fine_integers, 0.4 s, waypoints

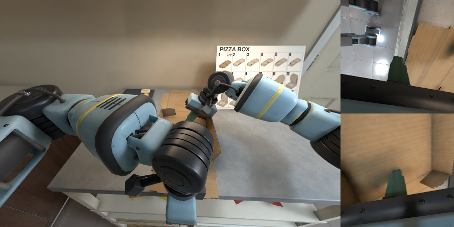R 597 -53 16, 2 44 -90, 3 90 44, 0. L 314 -13 9, 0 -1 -100, 100 -4 0, 0. Base. Head 3 39. Camera 223 4 362, 78 4 -63, 5 -100 0
59698,-5323,1569,536,30448,7015,0,31395,-1325,893,22605,21751,-104,0,0,0,0,482,6805

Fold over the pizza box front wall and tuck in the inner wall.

59707,-5308,493,577,30558,6899,0,31600,-1415,616,22610,21757,-116,4,-5,3,2,472,6788
